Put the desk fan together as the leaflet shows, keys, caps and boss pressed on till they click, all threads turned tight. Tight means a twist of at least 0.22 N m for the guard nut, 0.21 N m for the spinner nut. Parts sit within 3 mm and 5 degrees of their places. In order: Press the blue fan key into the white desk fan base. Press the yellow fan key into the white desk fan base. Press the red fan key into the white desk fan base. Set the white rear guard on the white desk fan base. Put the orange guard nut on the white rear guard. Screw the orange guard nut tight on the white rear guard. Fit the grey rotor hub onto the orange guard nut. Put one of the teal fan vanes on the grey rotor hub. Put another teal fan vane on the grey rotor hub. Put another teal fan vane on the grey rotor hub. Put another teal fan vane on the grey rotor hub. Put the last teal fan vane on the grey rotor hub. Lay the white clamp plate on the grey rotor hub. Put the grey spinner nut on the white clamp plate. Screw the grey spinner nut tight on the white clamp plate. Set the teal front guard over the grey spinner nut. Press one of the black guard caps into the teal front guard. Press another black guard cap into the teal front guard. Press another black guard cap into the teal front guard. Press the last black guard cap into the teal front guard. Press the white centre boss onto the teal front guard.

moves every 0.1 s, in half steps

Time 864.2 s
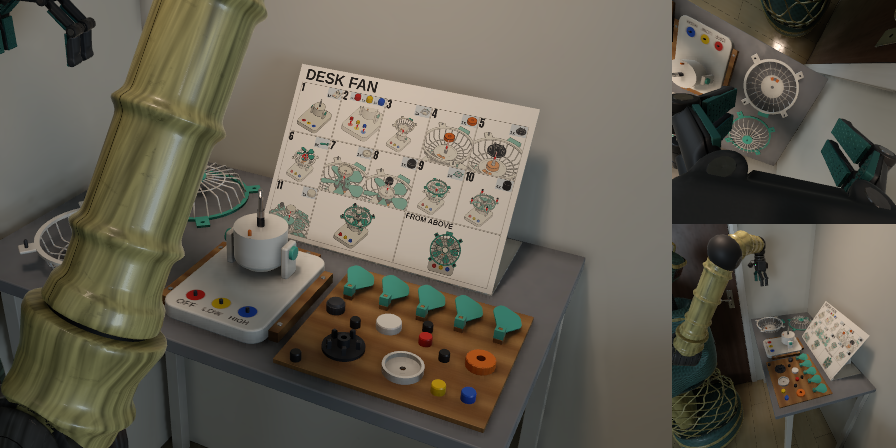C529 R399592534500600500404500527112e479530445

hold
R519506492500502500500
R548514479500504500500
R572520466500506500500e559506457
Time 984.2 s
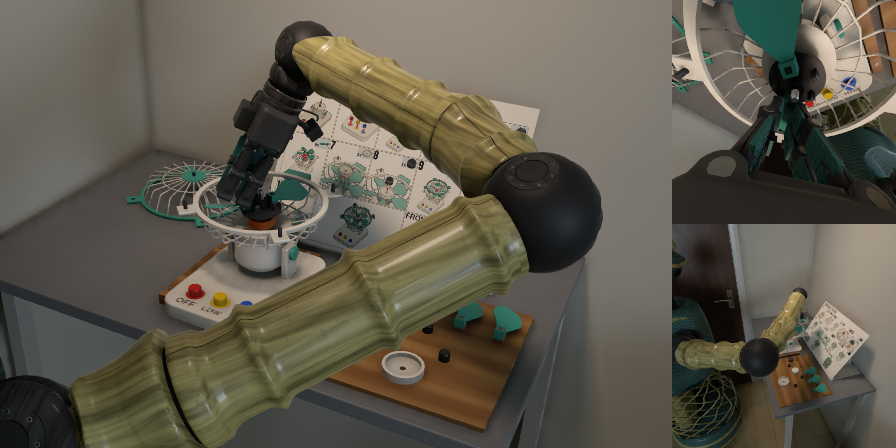C529 R468637526457590493517500401013e553591426

R498500501500500500510
R498500501500500500506
hold
hold
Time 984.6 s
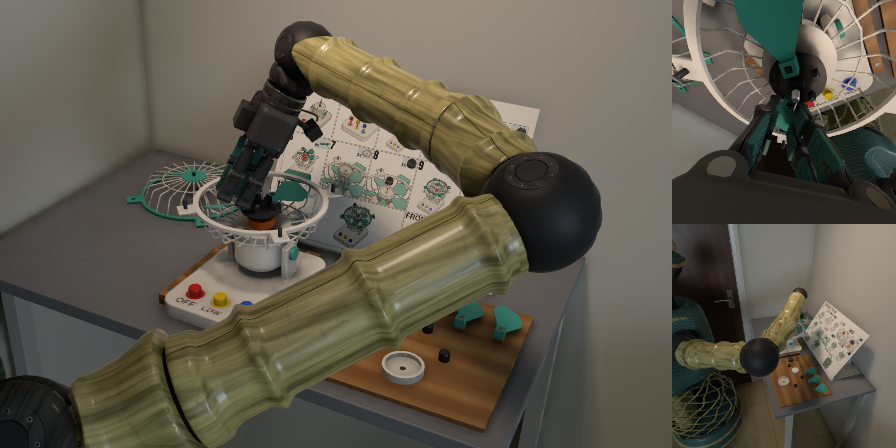C529 R468637526457590493517500401019e553591426

R499490498
R499472498
R506456499500506500500
R520450496500518500500
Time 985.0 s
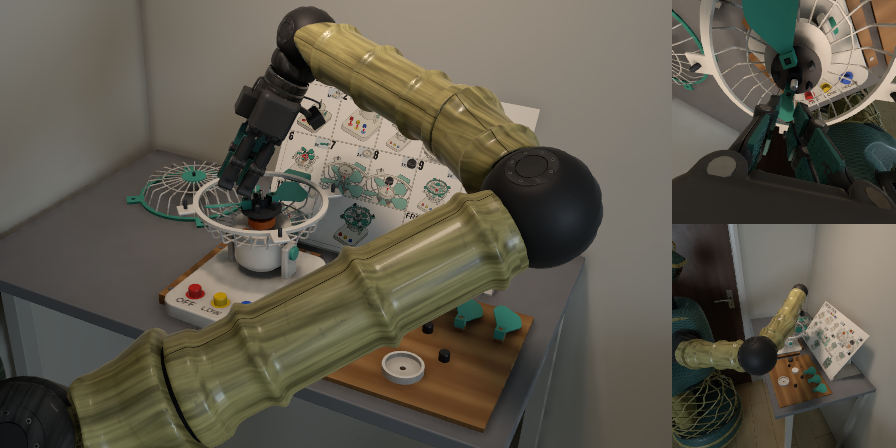C529 R469631525457590494513500401019e553589425

R547460486500536500503
R578480476500558500500e531526409
R596492471500572500500e536542393
R602496470500574500500e529544394
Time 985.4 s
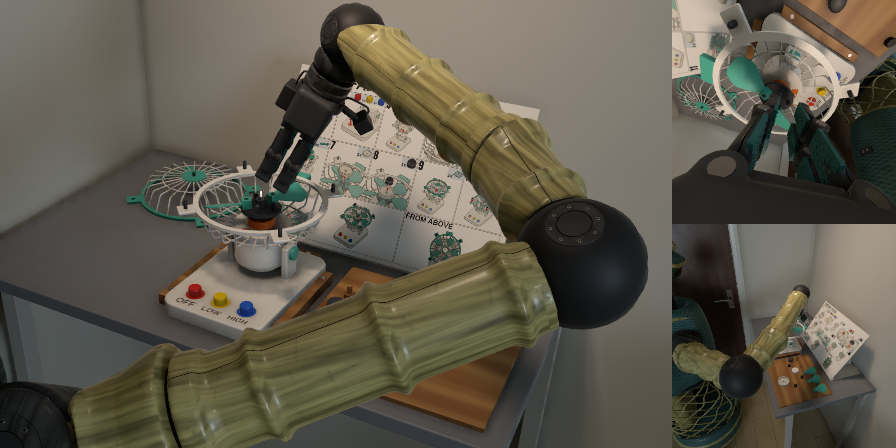C529 R487627521458590514469500405022e558593407

R598496470500574500500e523544399
R598498470499576498500e519548408
R599506472499578498500e516552419
R599520472499578498500e513558427
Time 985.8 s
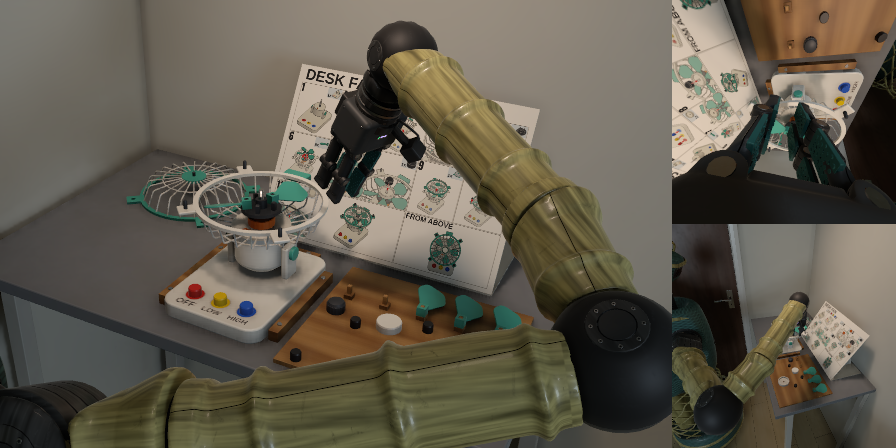C529 R509628515472590534422499438022e563604387

R592536473501578497500
R585552473501576497500
R578562476499576498500
R572572477499576498500
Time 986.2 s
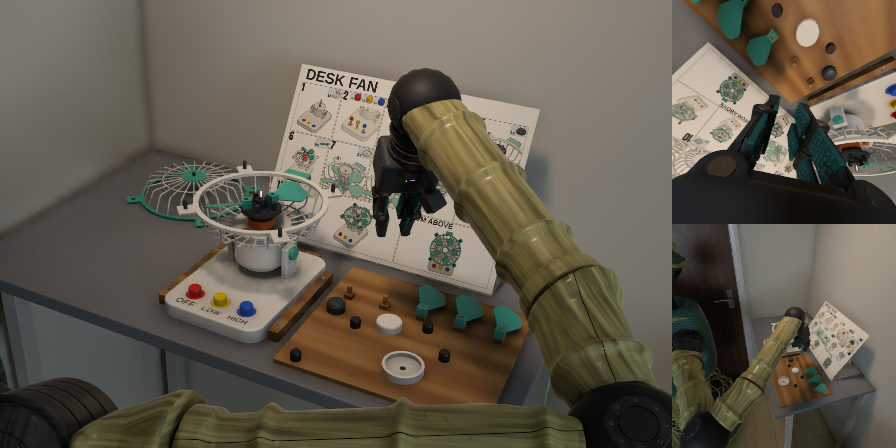C529 R528640509495590544400499491022e565618375

R566576479498574496500
R557580479498570496500
R542572485499558498500
R525558491499538498500
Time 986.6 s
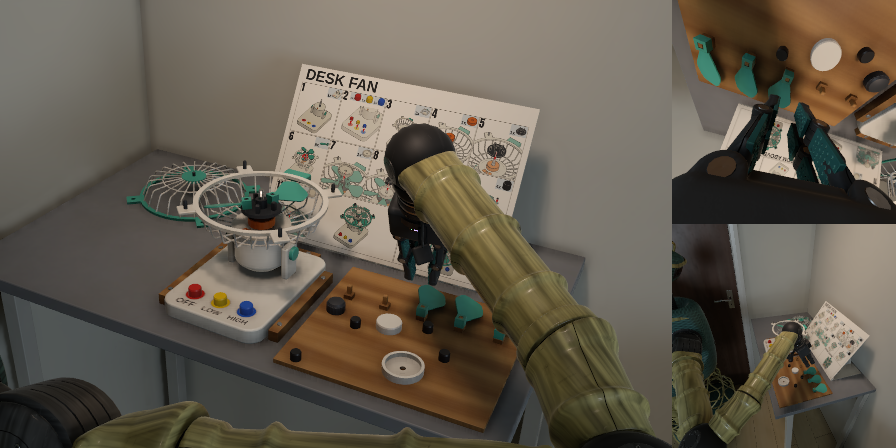C529 R538654506514590542406499534022e566627370

R512536496499518498500
R504516498499506498500
hold
hold
hold
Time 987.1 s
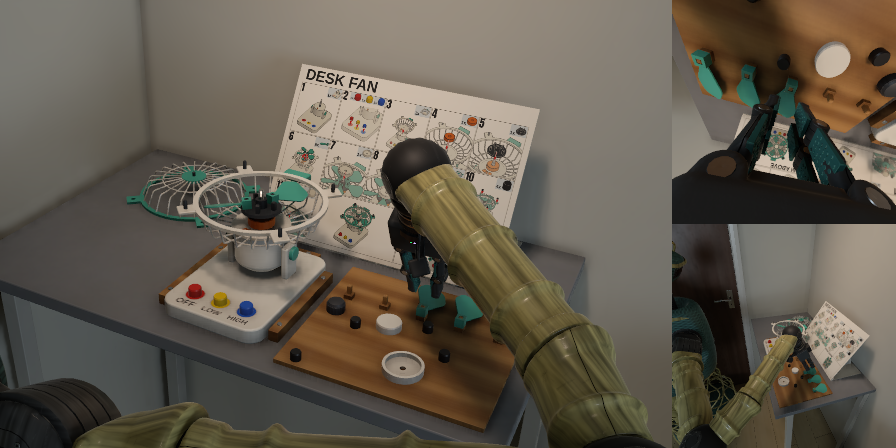C529 R540659505518590540409500541022e566628370

hold
R497510499500500500497
R497522499
R500524500
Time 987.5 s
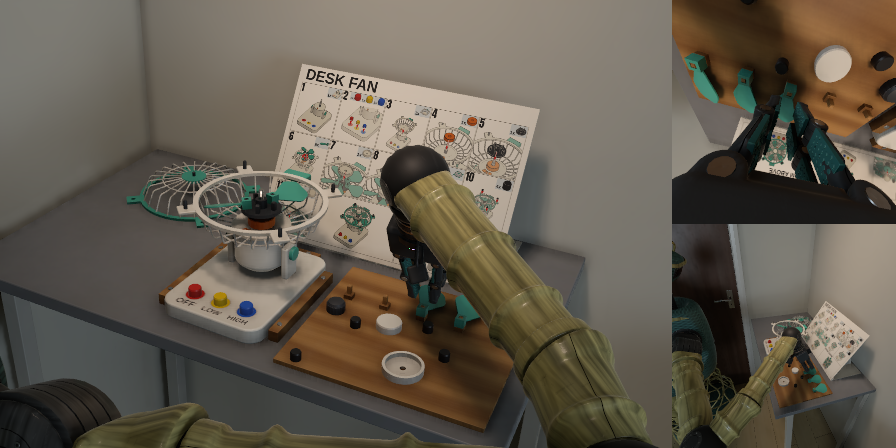C529 R540663505518590540409500541019e566629370

R500520500
R497518499
R497514499
R500508500
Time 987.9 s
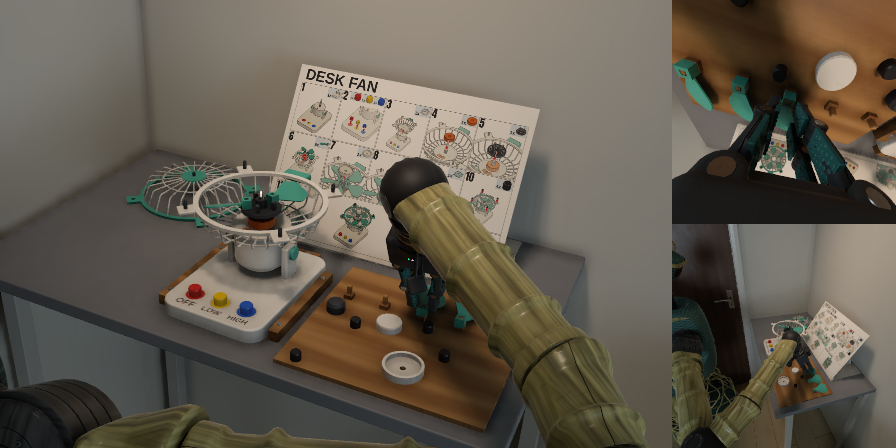C529 R540666505518590540409500541019e566631369

hold
hold
R498500501500500500481
hold
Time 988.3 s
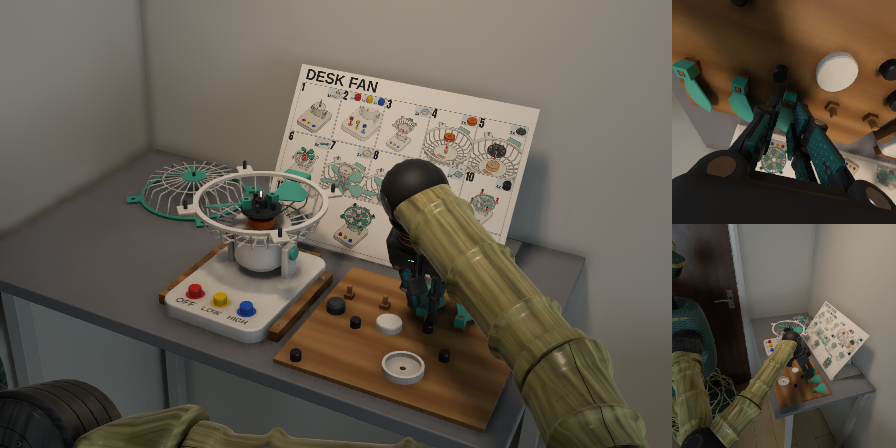C529 R540666505518590540409500541014e566631369

hold
hold
hold
hold
R497482499
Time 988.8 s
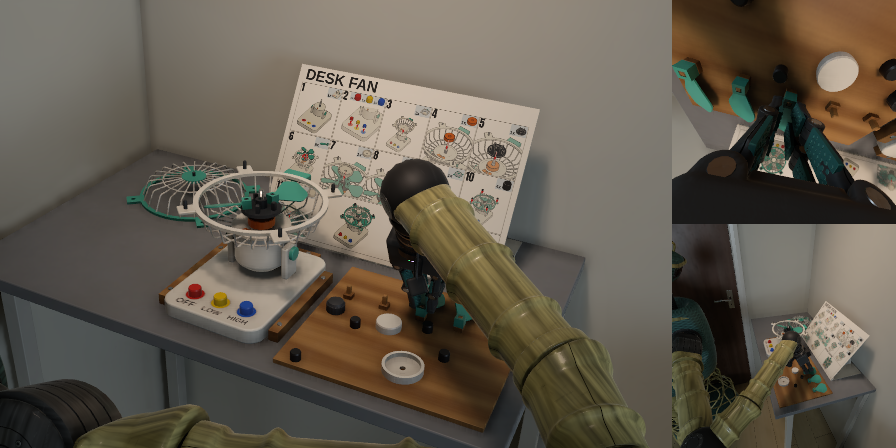C529 R540666505518590540409500541013e566631369

R497466499
R498456501499502498500
R496448502499506498500
R487434505500522500500
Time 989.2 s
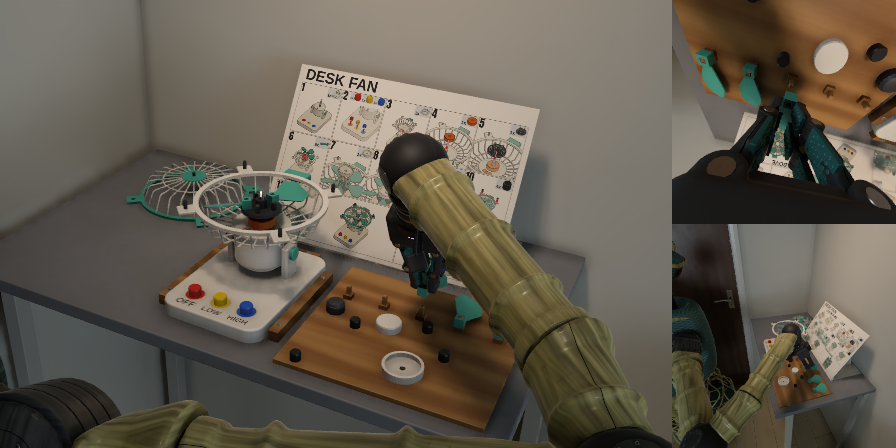C529 R539656505520590539411500545013e566627371

R475420509500540500500e497426545
R464408513500554500500
R458406515500560500500
R452408517499560498500
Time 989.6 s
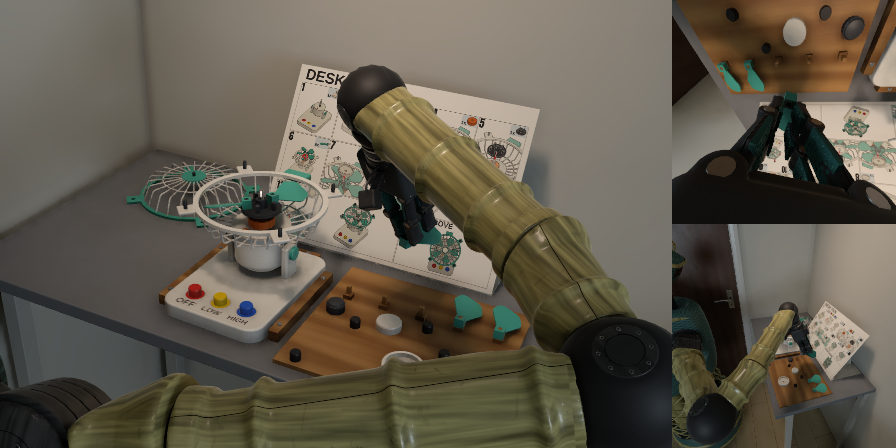C529 R532637508533590529436499577013e564607382

R444416519499562498500
R431436523500564500500
R416458529500566500500e445386600
R407480534500564500500e439400607
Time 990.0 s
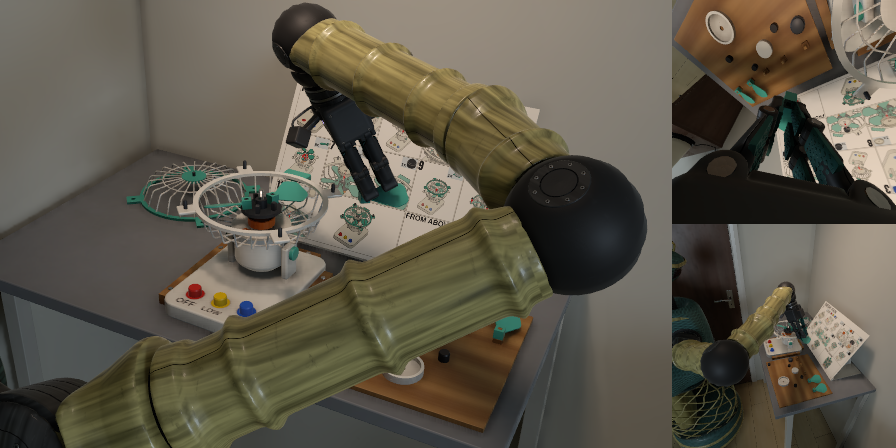C529 R516624513543590509479500598013e553580401

R405498535500560500500e435414607
R404504533500560500500e431426605
R402504532501560502500e428438599
R404504533501558502500e429448592
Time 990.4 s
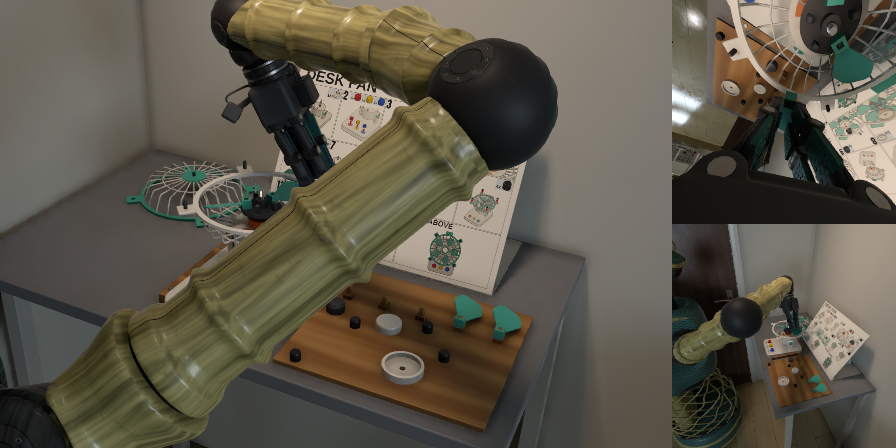C529 R495625520543590489525500597013e538563424

R416510529501552502500
R446522518501534502500e450466547
R477530508501514502500e466472518
R496522500501504502500e485484501
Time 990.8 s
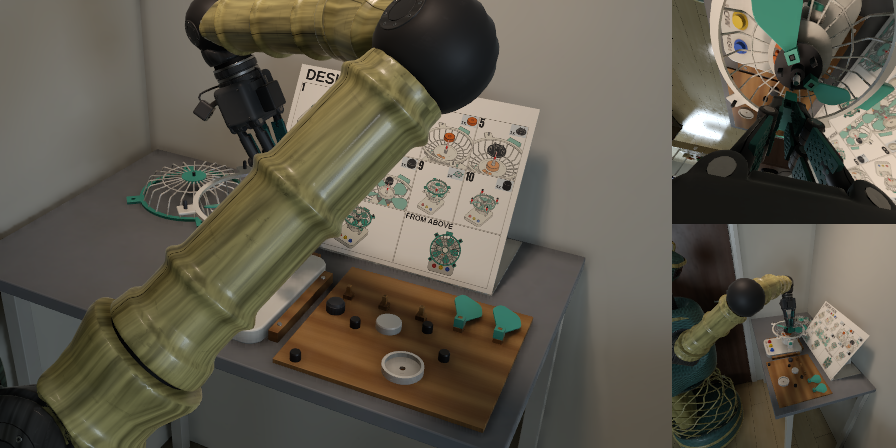C529 R485630523540590480545500589013e526555436

hold
hold
hold
R503510501e496494500
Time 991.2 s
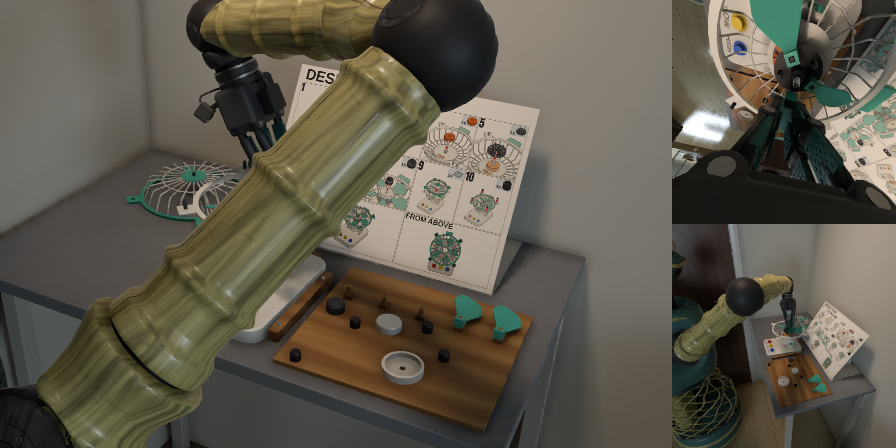C529 R485630523539590480545500589013e525554436

R504520500e489490501
R502522499e487488500
R500518500e487488500
R500518500
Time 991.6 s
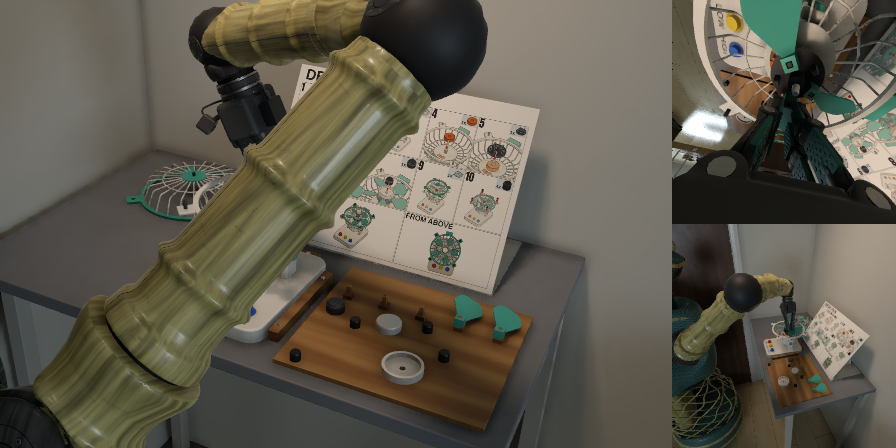C529 R485635523539590480545500589013e523552436

R500518500
R500512500
R499504498
R499500498
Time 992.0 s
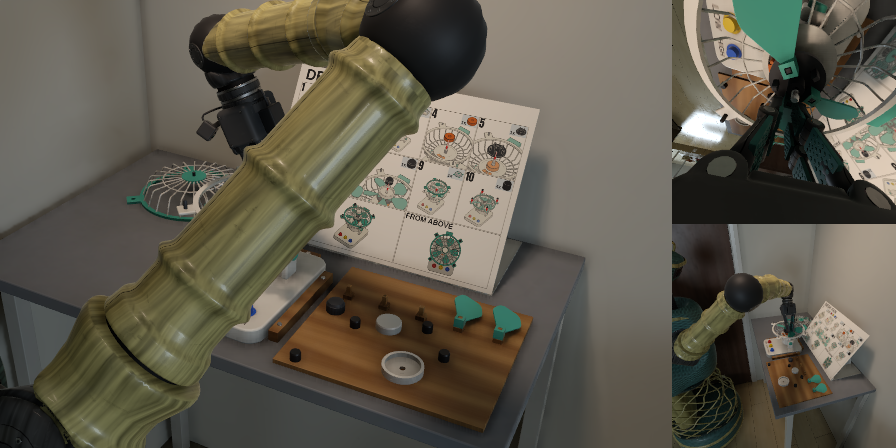C529 R485637523539590480545500589013e522552436

hold
hold
R500500500500500500510
R500500500500500500506
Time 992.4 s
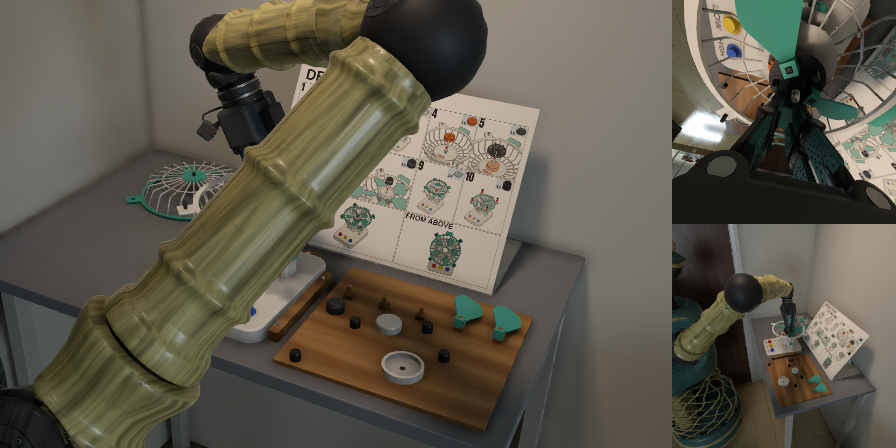C529 R485637523539590480545500589022e523552436

hold
hold
R498496501
R498482501
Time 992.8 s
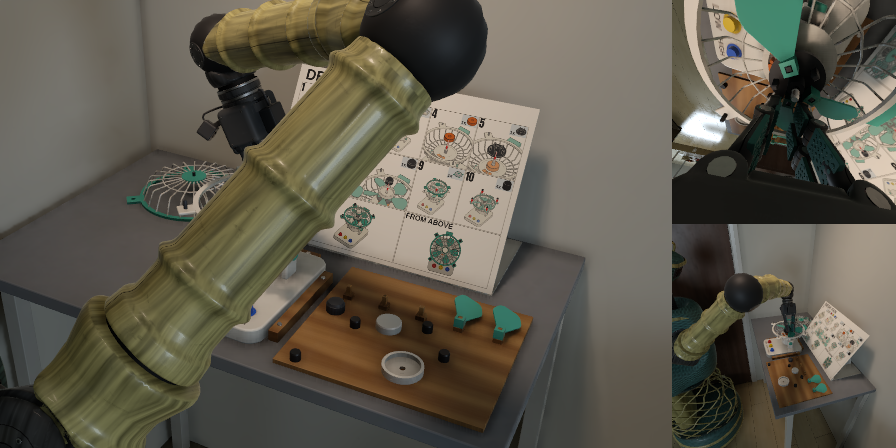C529 R485637523539590480545500589019e523552436

R502464499
R511452494500494500500e505494475
R527452490500484500503e519502463
R558470481500468500500e543518441
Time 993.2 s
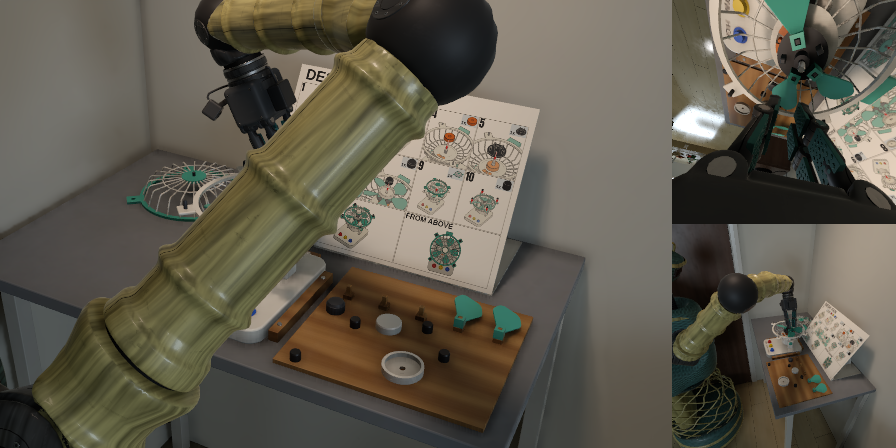C529 R490627522540590484536500593023e524551431

R583486469499452498500e566536419
R594496463499446498500e577552407
R595500465500446500500e577564402
R591508467500444500500e576578400
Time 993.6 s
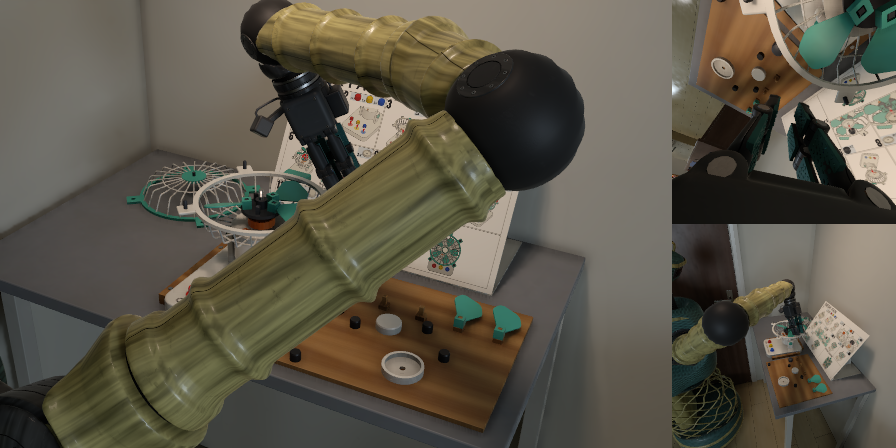C529 R510627515543590501497500600022e540562412

R589520466499442498500e573590400
R584536466499442498500e571604403
R579550469500442500500
R575558471500442500500
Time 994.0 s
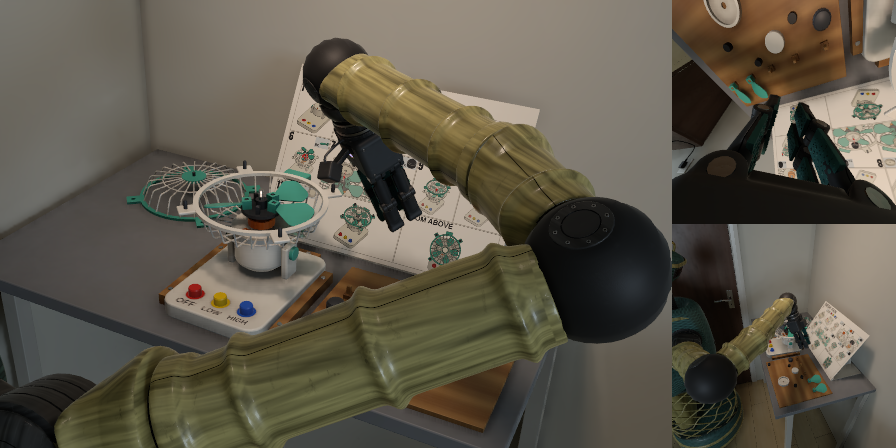C529 R527634509539590518459500591022e556584390

R572560473501444497500
R570560474501446497500
R567560473500446500500
R566558474500448500500e519656433
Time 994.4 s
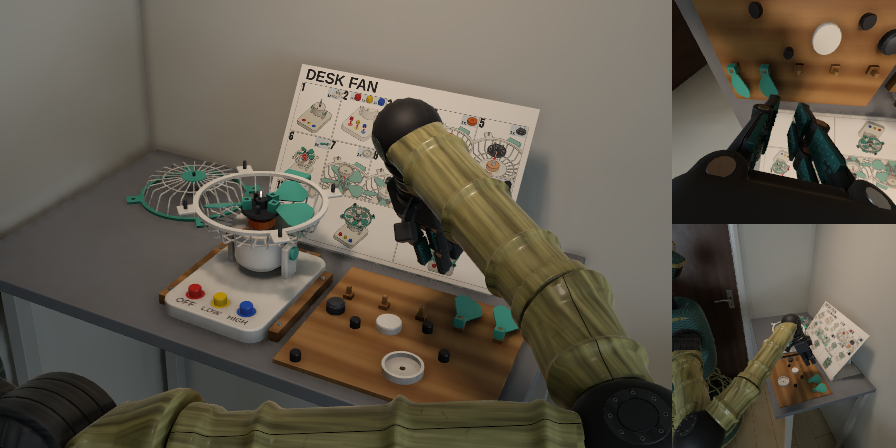C529 R544649502527590534422499562022e565615372

R562556476499450498500e510648447
R547548482499462498500
R527540488499478498500
R509520495
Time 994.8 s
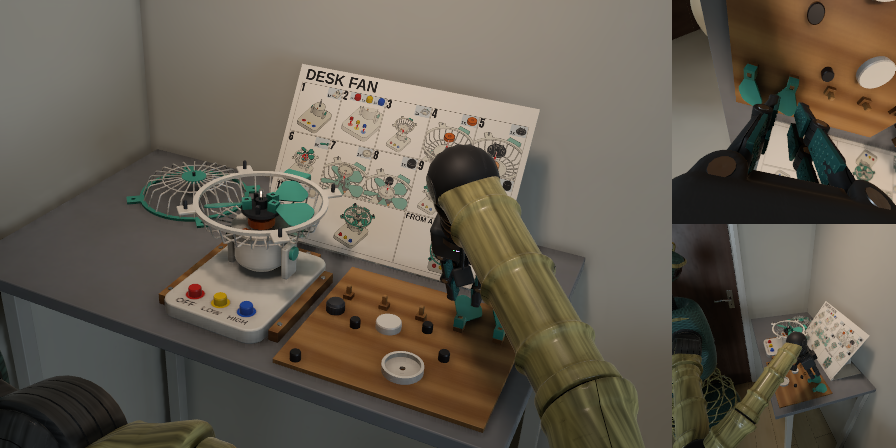C529 R554659499518590540409500542022e565639363

R497506499
R494498501500500500500
hold
R496498502500500500497
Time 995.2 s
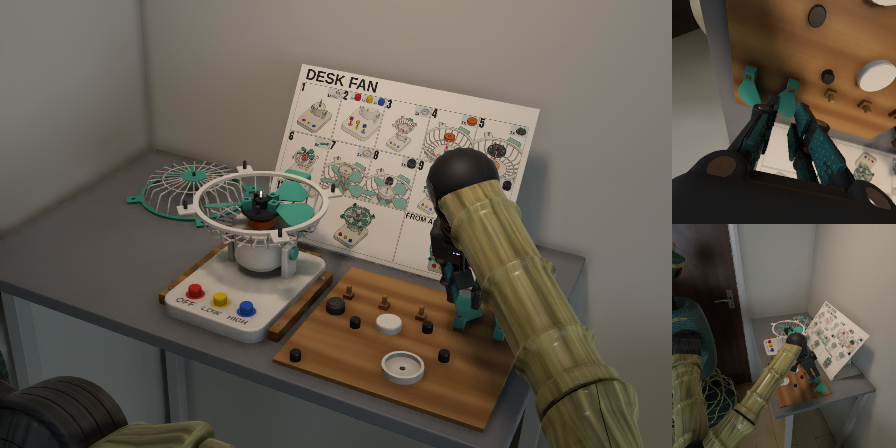C529 R553659499518590540409500542022e565640363

R496508502
R498522501
R500528500
R500524500
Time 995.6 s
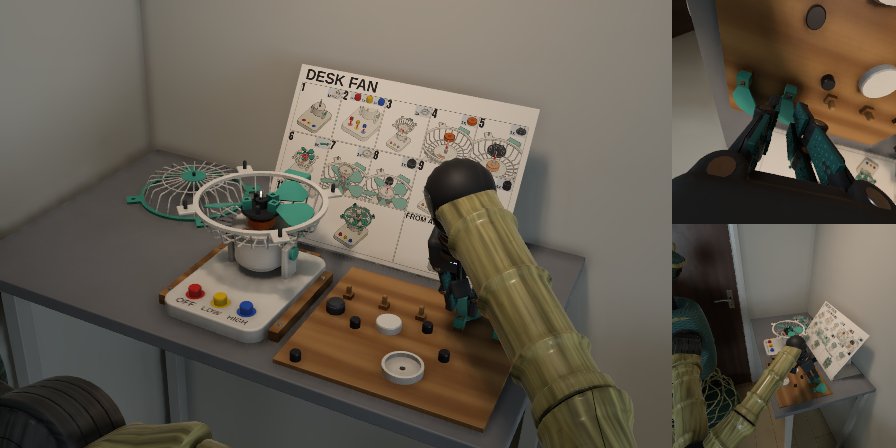C529 R553664499518590540409500542019e565641362

R496516500
R496514500
R496508502
R498502501
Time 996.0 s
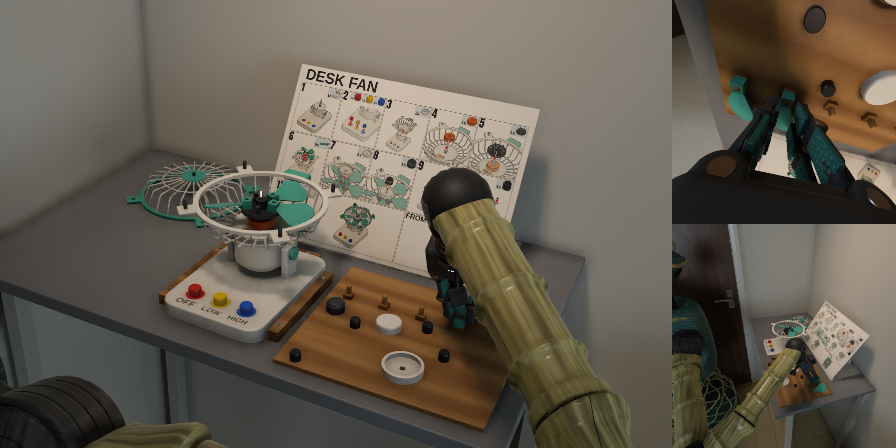C529 R553666499518590540409500542019e565642362

hold
R500500500500500500481
hold
hold
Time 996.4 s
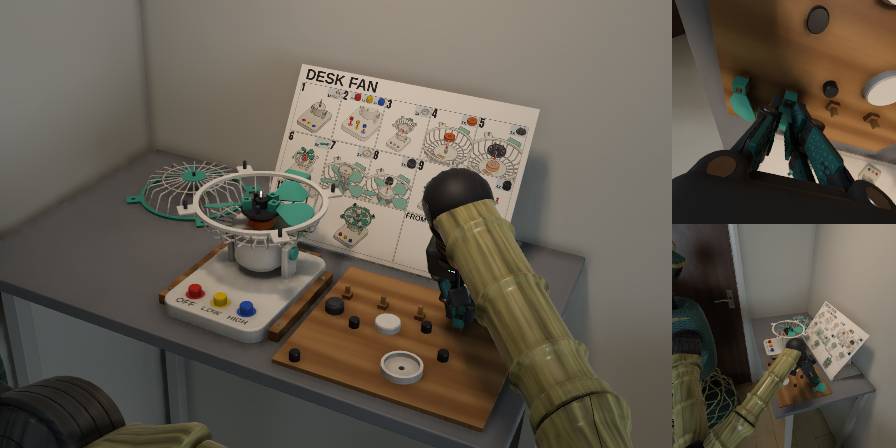C529 R553666499518590540409500542013e565642362

R497498499
hold
hold
R497484499
R497466499
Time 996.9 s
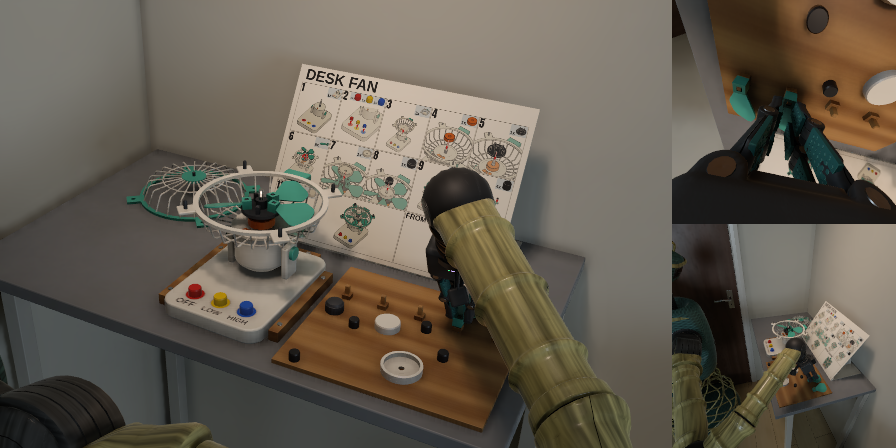C529 R553665499518590540409500542013e565642362

R498456501500498500500
R493452504
R475444513500490500500
R453434523500482500500
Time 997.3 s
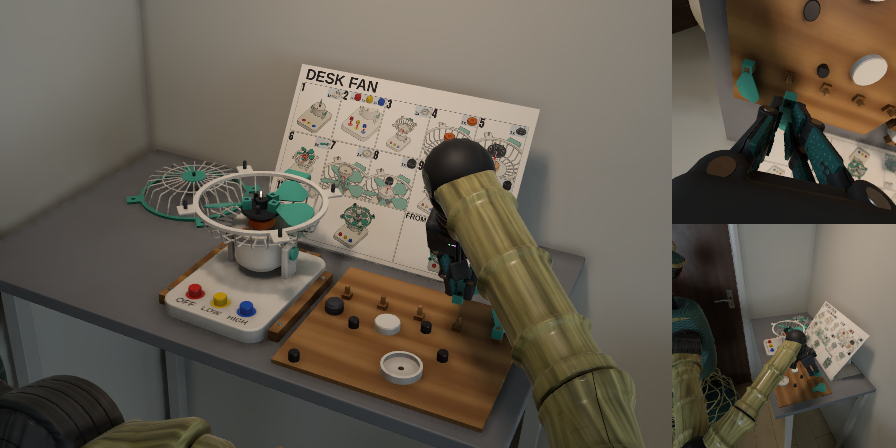C529 R551655500516590541408500538013e566636364

R438428529500476500500
R433428531500474500500e500434538
R433426531500474500500
R433430531500474500500
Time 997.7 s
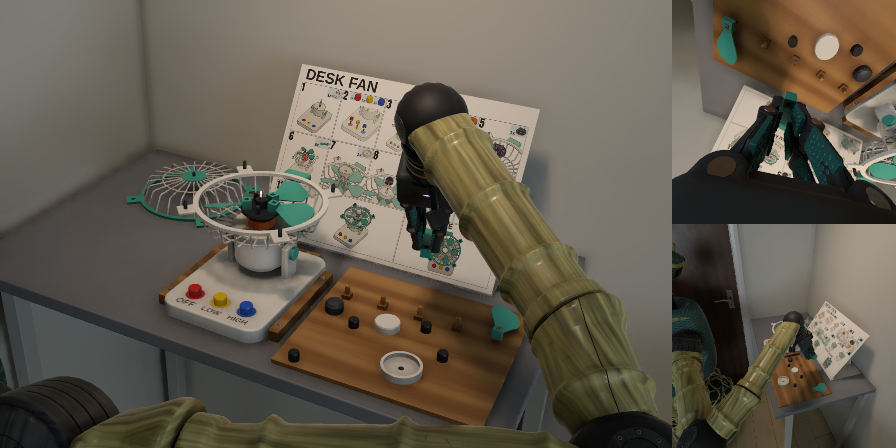C529 R537639507509590542402500521013e566621372

R431430532501472502500
R426438535501472502500
R419452539500472500500
R412468543500472500500
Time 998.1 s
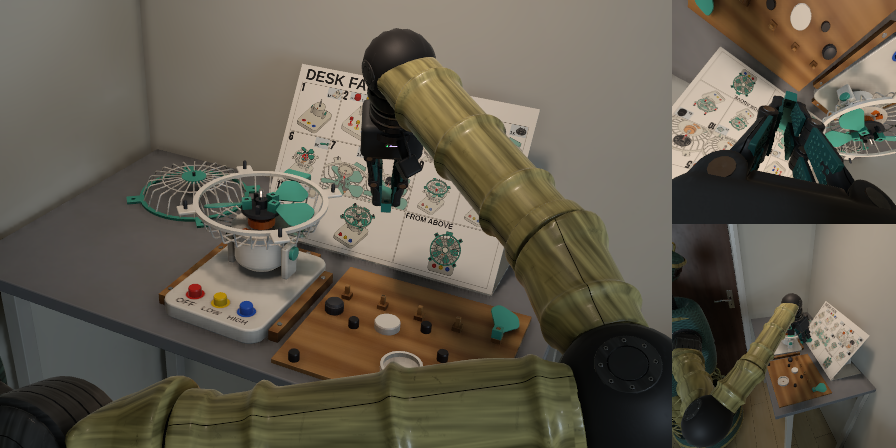C529 R521626514501590543400501500013e563605381

R408484545501472502500
R407496543501472502500e486454555
R407502543501472502500
R405504544501472502500
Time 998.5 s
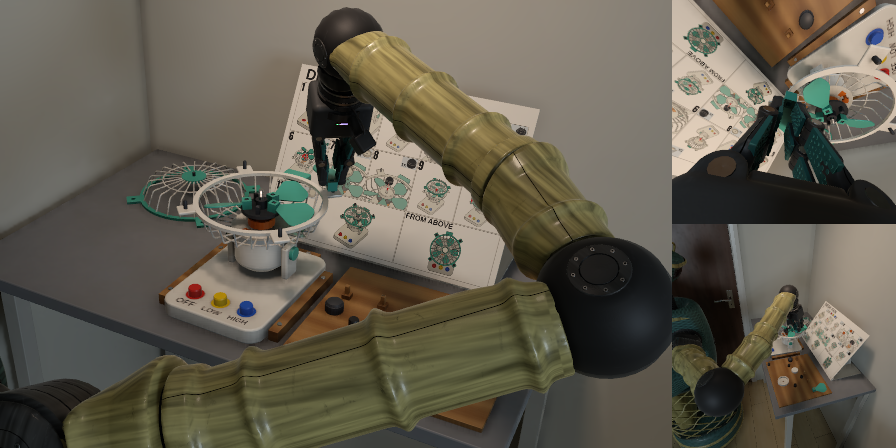C529 R500624523492590542402500480013e559592393

R405502544501474502500
R407502543501474502500e479462566
R411506541501474502500e479470568
R421512538501476502500e481476562
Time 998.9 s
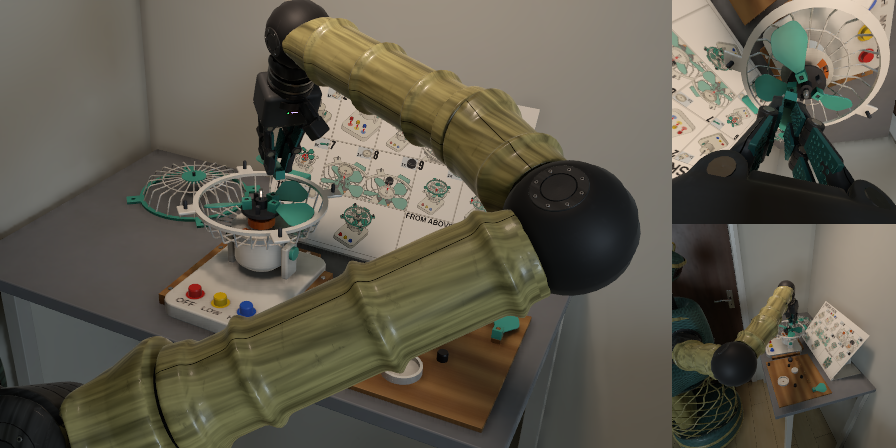C529 R480625532483590540408500461013e554583408

R447522524503484501500
R476530510
R496524500
hold
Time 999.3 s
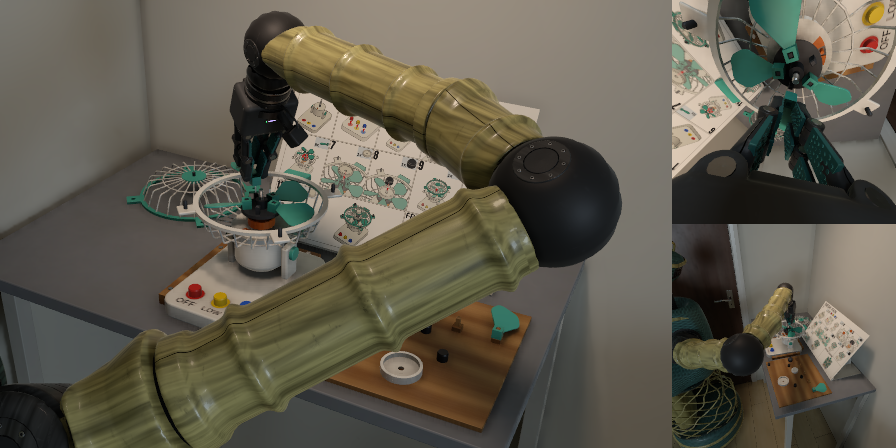C529 R473630535480590539411500454013e552582414

R500500500
hold
R500502500
R500510500
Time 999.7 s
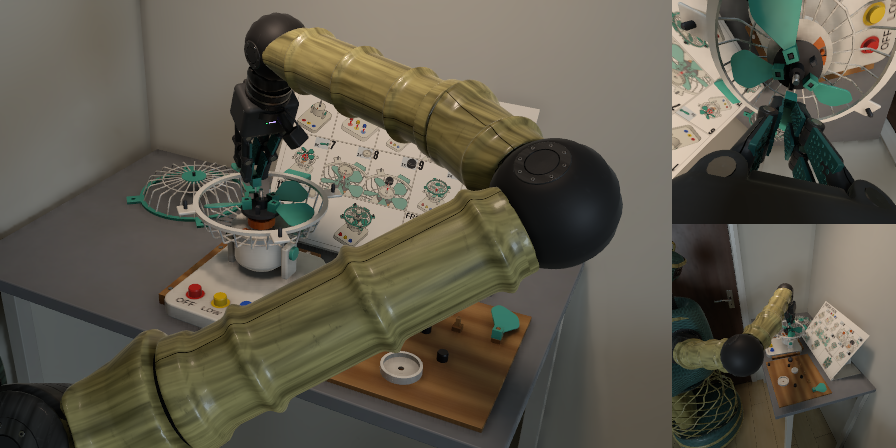C529 R473630535480590539411500454013e552582414

R500520500
R500522500
R500520500
R499518498
